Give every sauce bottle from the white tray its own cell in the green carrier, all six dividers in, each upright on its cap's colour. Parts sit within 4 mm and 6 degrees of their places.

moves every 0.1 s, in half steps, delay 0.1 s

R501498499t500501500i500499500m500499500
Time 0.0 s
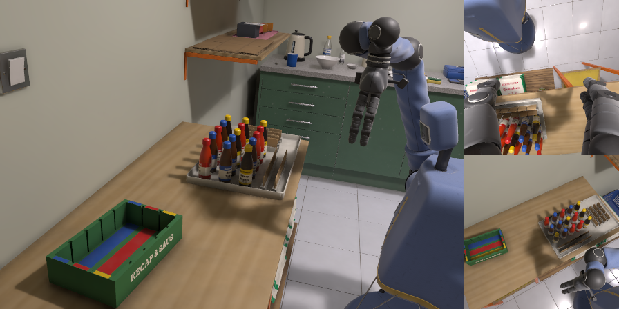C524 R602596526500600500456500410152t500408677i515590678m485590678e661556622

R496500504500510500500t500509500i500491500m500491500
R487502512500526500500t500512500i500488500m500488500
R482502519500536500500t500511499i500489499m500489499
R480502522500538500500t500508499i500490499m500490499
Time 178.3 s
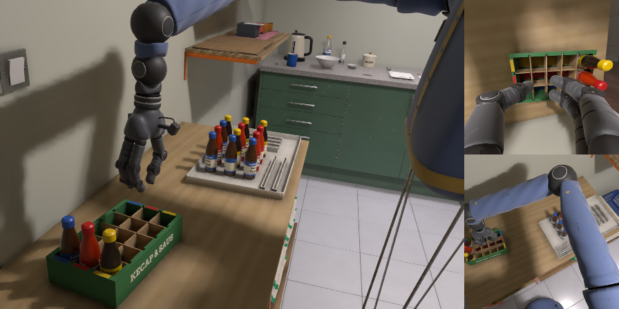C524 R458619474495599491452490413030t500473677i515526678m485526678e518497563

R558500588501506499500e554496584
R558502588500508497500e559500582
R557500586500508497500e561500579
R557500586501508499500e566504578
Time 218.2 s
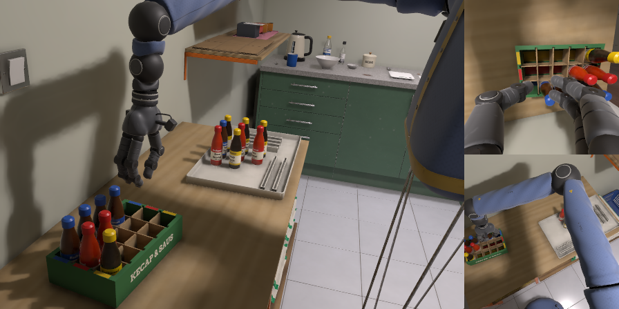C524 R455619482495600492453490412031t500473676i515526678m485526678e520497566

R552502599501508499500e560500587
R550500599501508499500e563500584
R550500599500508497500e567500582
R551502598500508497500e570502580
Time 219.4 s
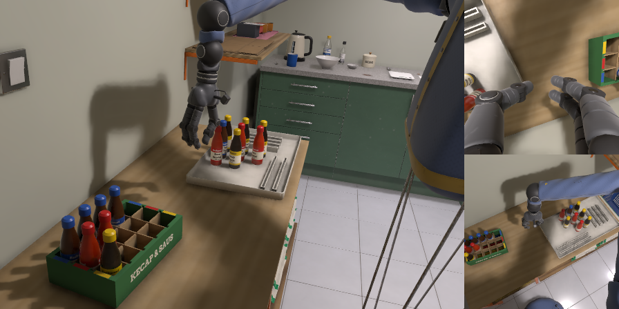C524 R487620547494600493438490422031t500473676i515526678m485526678e568494615

R548496598500508500500e586498545
R553502596501508499500e589508542
R550496599501508499500e588502538
R552504599501508499500e585510532
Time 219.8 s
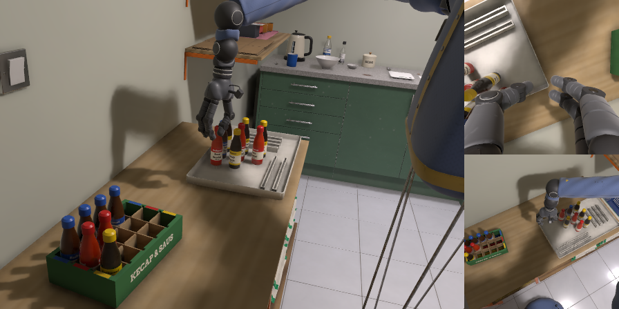C524 R499621569493600493434491426031t500473676i515526678m485526678e587494625

R547494599500508500500e586500529
R551500598501508499500e581504525
R551500598501508499500e577504520
R550500593501508499500e575508518
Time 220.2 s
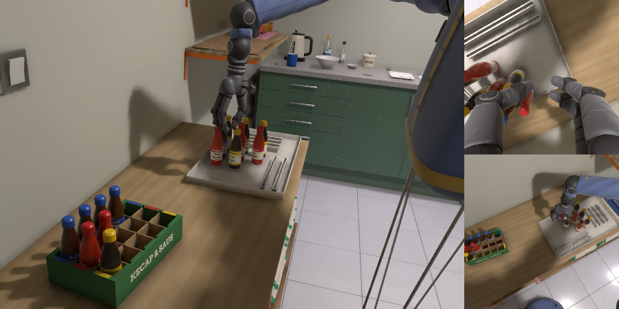C524 R509621591493600493429491430031t500473676i515526678m485526678e606495631

R540498577501506501500e561504512
R530498555501504501500
R513496529
R506498506501502499500
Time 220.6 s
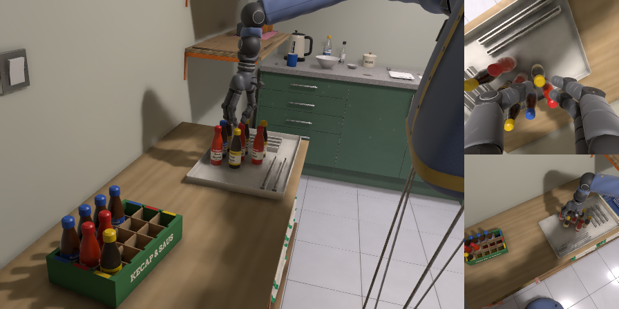C524 R517622606493600494426490433031t500473676i515526678m485526678e620496634

hold
hold
hold
hold
R501512499
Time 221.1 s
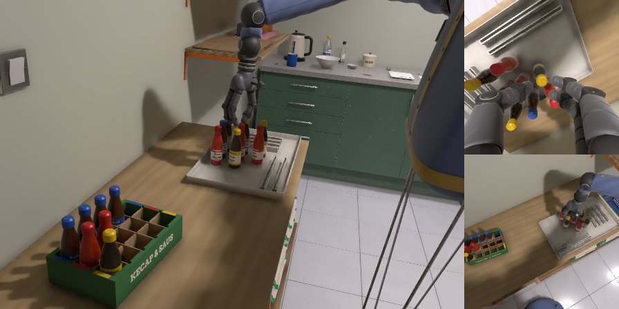C524 R517622607493600494426491433031t500473676i515526678m485526678e621496634

R500526497501498499500t500503501i500495500m500495500
R500530497t500504501i500494500
R500528497t500504501i500494500m500494500
R503520497t500506500i500494500m500494500
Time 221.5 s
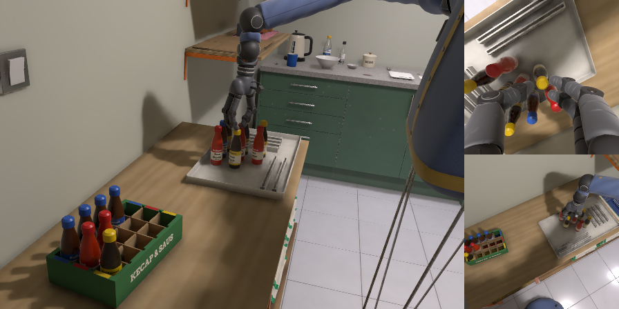C524 R517627607494600494427492433025t500475677i515523679m485522678e619498634

R503512497t500506500i500494500m500494500
R503506497t500506500i500498500m500494500
R503504497t500510496i500491497m500492497
Rt500520491i500483493m500484493
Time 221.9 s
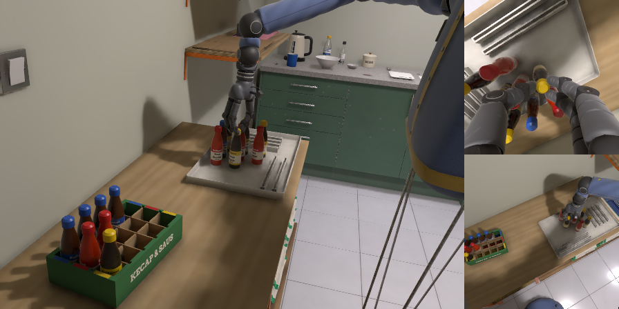C524 R517630607494600494427492433016t500480678i515519679m485518679e618499633

Rt500528485i500476489m500477489
Rt500527486m500478490
Rt500528486i500476490m500477490
R503496497
R503474497
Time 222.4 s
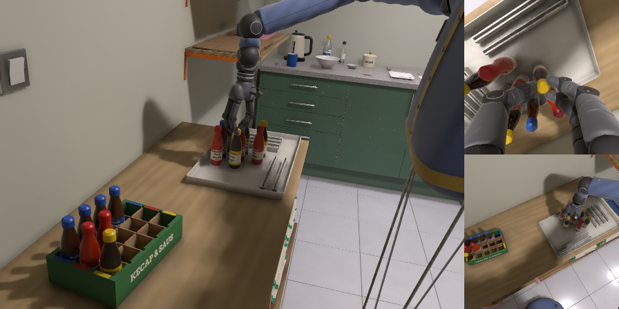C524 R517630607494600494427492433013t500482676i515518678m485517678e618499633

R500450494
R491434473500498500500e497472500
R482434449500496500500
R471450423500492500500
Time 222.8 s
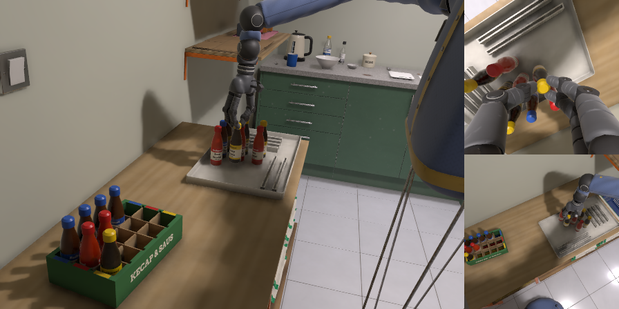C524 R516623605494600494427491432013t500482676i515518678m485517678e619496634

R464472404500490500500
R462484399500490500500e427494481
R460486397500490500500e426490480
R462484399500490500500e421494475
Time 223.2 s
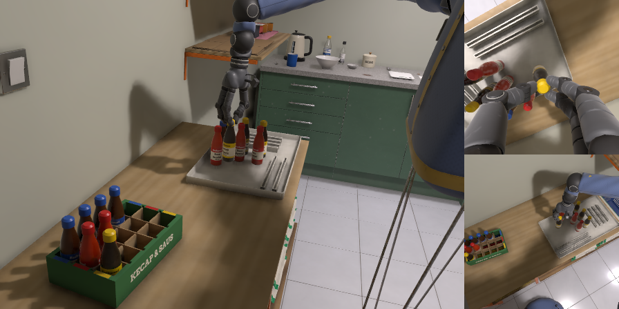C524 R509616587494600494431492428013t500482676i515518678m485517678e607493631

R465482399499490499500e424494475
R462484399500490500500e420494471
R463486397499490501500e422496467
R463486397499490501500e422496464
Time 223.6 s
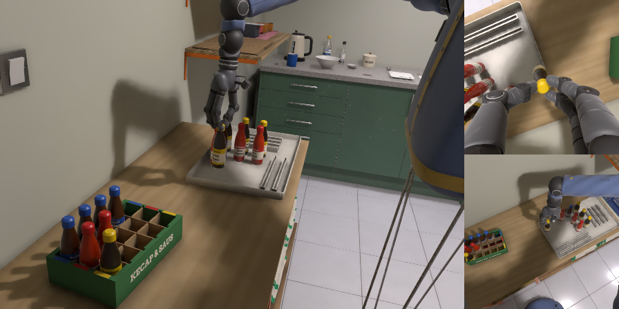C524 R500613565495600494437492423013t500482676i515518678m485517678e589491625

R463486400499490501500e425498461
R460486397499492501500e419498455
R462490399500492500500e419502453
R462488399500492500500e419498447
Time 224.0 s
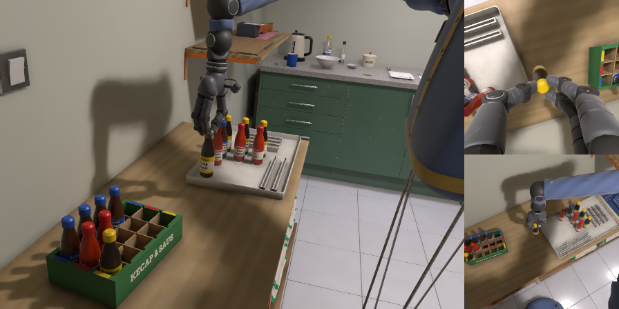C524 R492611544495600493442492419013t500482676i515518678m485517678e571489616

R465496399500494500500e422504444
R463492397499494501500e427504446
R463492397499492501500e425506439
R462496399499494501500e427508434
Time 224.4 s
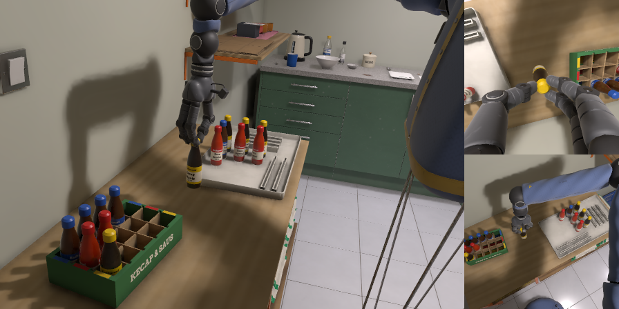C524 R483610522495600493447492416013t500482676i515518678m485517678e553489604

R463500397500494500500e431512436
R462494399499494501500e433506429
R463496397499494501500
R462496399499494501500
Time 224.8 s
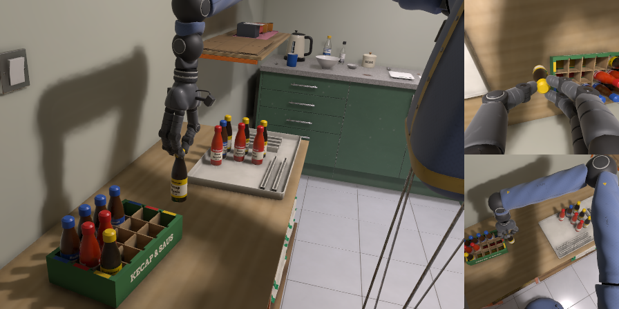C524 R474610501496600493451492413013t500482676i515518678m485517678e537489589

R465496399500494500500
R465496399501494501500e441502415
R463496397500494503500e446502414
R463496397499494501500e449508411
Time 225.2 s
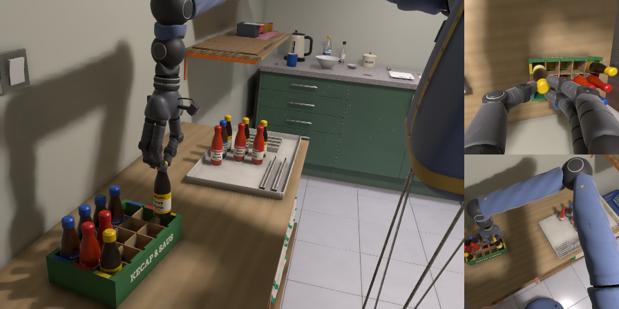C524 R465610479496600493455492411013t500482676i515518678m485517678e523491571

R463496397500494500500e453508412
R463496400499494501500e457512411
R464496404499494501500e463512414
R471496420500494503500e471506426
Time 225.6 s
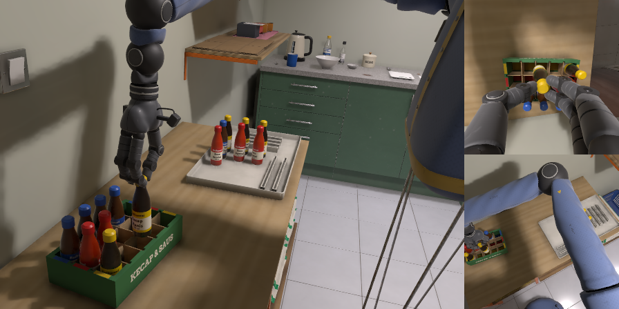C524 R457610458497600492459492409013t500482676i515518678m485517678e513492552

R480498439e479506440
R490494469
hold
hold
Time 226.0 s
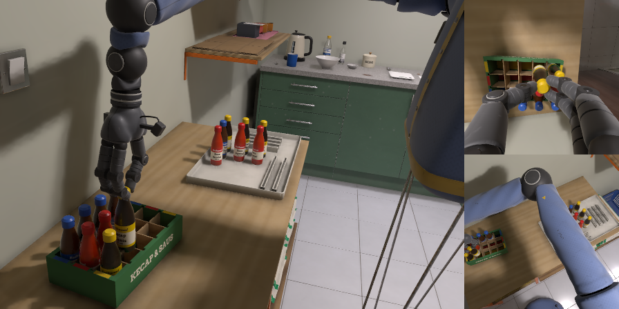C524 R451610445496600493461492408013t500482676i515518678m485517678e508492539

hold
hold
hold
R500498494
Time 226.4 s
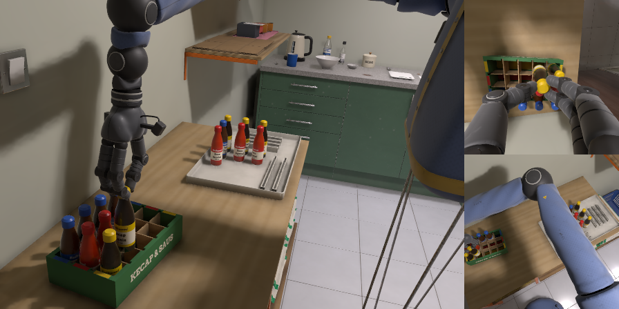C524 R451610445496600492462491408013t500482676i515518678m485517678e508492540

hold
R502498496
R503498497t500527487
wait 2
R503512497500500497500
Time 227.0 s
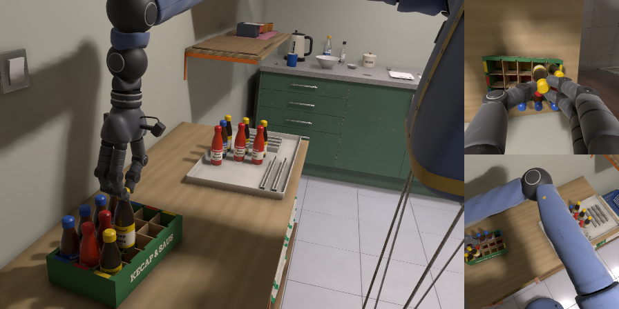C524 R451610445496600492462491408013t500482676i515518678m485517678e508492539

R503530497
R503548497
R501558499
R501558499
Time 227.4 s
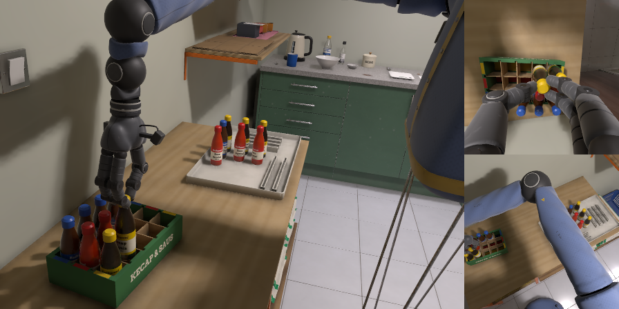C524 R452617445497600492461492408013t500482676i515517678m485517678e507497538

R502550496e496534490
R503534497e497520491
R503520497t500520491i500482493m500482493
R503510497t500507497i500494498m500494498
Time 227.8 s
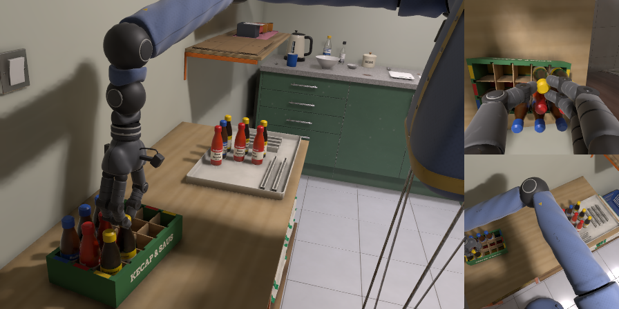C524 R451628445498600492461492408013t500482676i515517678m485517678e507503537

Rt500499500i500501500m500501500
R500506497t500498500i500502500m500502500
Rt500497500i500503500m500503500
Rt500497500i500504500m500504500
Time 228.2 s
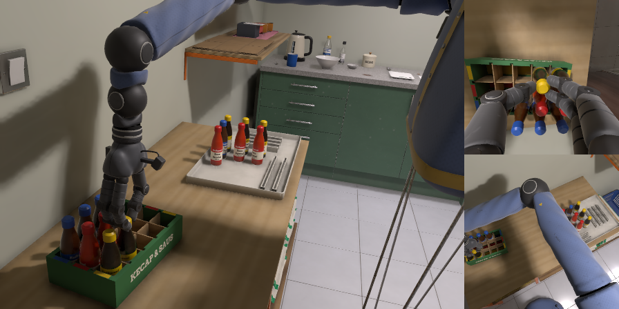C524 R452629445497600492461492408017t500479677i515519678m485519678e507504537

Rt500496500i500505500m500506500
Rm500504500
Ri500502500
R501494499
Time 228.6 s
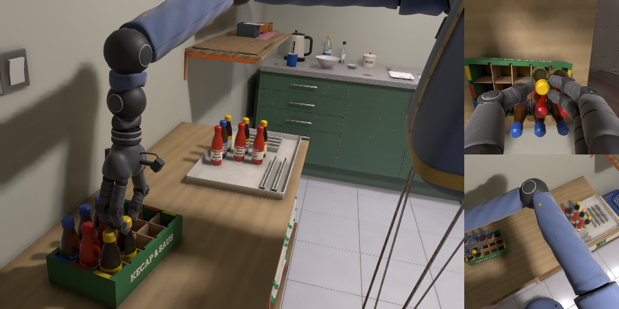C524 R451630445497600492461492408027t500475677i515524678m485524678e507505537

R501494499
hold
Ri500499500
hold
R503498497
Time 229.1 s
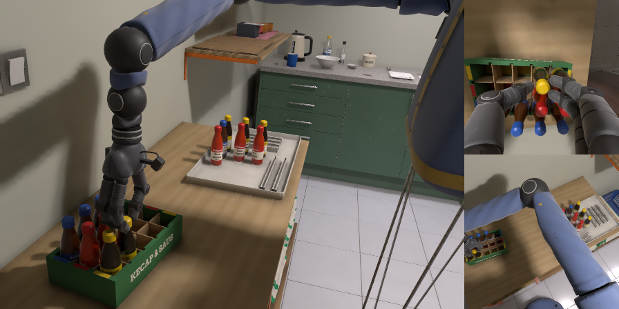C524 R452629445497600492461492408028t500474677i515524678m485524678e507504537

R503484497
R501458499
R505444517t500498500i500502500m500502500
R517450550500504500500
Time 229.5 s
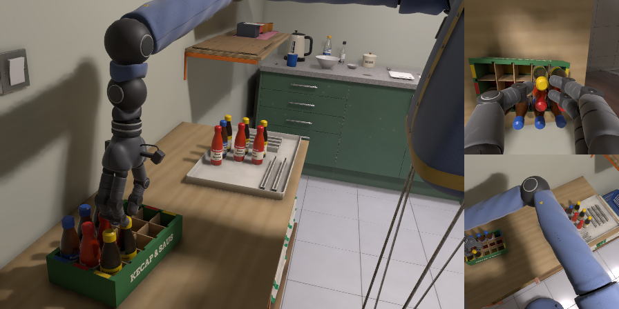C524 R451624445497600492461491408028t500474677i515524678m485524678e507502538

R525466581500506500500
R530484598499508499500
R531498606499508499500e541496590
R531502606501508499500e541494587
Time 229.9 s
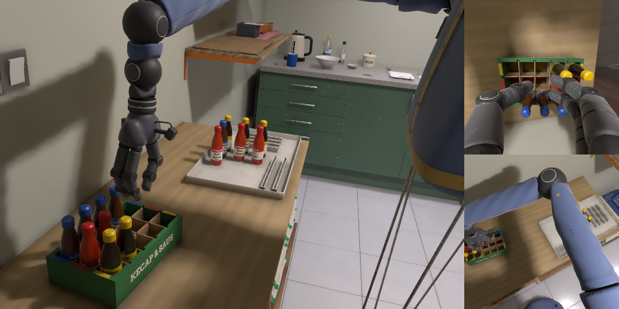C524 R457618463496600492457491410031t500472677i515526678m485526678e513498554

R530500604501508499500e549496583
R534504603501508499500e553506585
R531496606500508500500e557496584
R531498606500508500500
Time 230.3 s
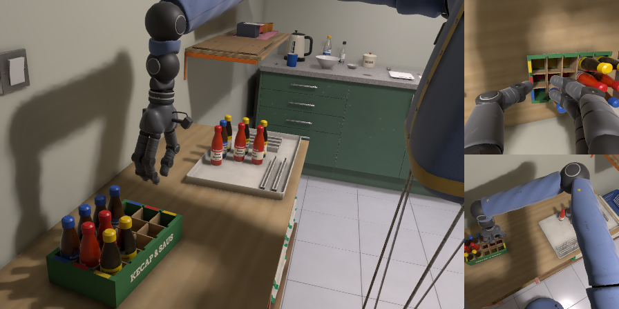C524 R464619487496600492452491413031t500472677i515526678m485526678e524497573

R531502606501508499500
R530502604501508499500e560502570
R530500604501508499500e566496573
R533500604500508500500e568498566
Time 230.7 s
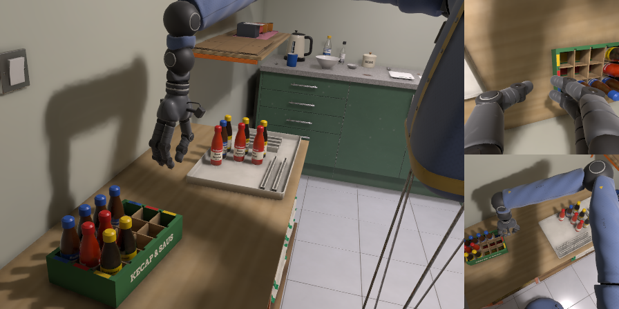C524 R470620510495600492447491416031t500472677i515526678m485526678e538496591

R531498606500508500500e572496567
R531500606501508499500
R530498604503508500500
R531504603500508500500e573502554
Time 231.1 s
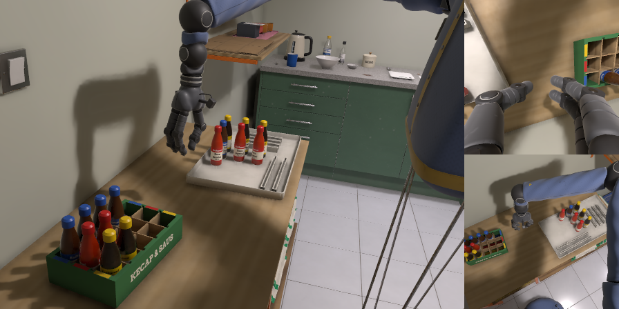C524 R477620534495600493442491419031t500472677i515526678m485526678e554494605

R530498604500508500500
R531498606501508499500
R533500604503508500500
R533500604501510501500e574500540
